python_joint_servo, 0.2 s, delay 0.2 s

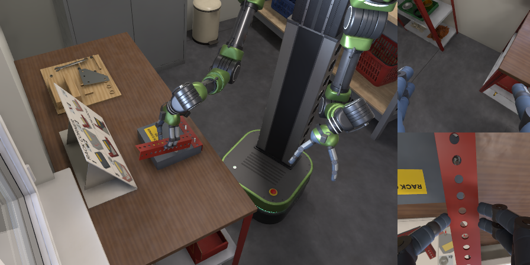R joints -11 36 79 -39 -109 -73, 711 -164 145, 35 4 -94, 22 97 13, 34, tips 0 -26 145, 12 26 146, -12 26 146. L joints 28 3 134 49 -108 80, 511 338 214, 62 16 -77, 12 -99 -11, 126, tips 0 75 145, 12 -74 147, -12 -74 147. Torso joints 619. Base. Camera 1381 481 1229, -54 -39 -74, -63 78 4
right.servo_j([-0.201, 0.623, 1.373, -0.689, -1.899, -1.269])
right.gripper.move(0.034)
right.move_thumb(0.000, -0.026, 0.145)
right.move_index(0.012, 0.026, 0.146)
right.move_middle(-0.012, 0.026, 0.146)
left.servo_j([0.492, 0.052, 2.342, 0.849, -1.885, 1.402])
left.gripper.move(0.126)
left.move_thumb(0.000, 0.075, 0.145)
left.move_index(0.012, -0.074, 0.147)
left.move_middle(-0.012, -0.074, 0.147)
torso.move(0.619)
base.move(0.000, 0.000, 0.000)

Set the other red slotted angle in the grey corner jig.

right.servo_j([-0.178, 0.826, 0.926, -0.611, -1.983, -1.172])
right.gripper.move(0.019)
right.move_thumb(0.000, -0.008, 0.139)
right.move_index(0.012, 0.009, 0.141)
right.move_middle(-0.012, 0.009, 0.141)
left.servo_j([0.493, 0.051, 2.342, 0.850, -1.885, 1.401])
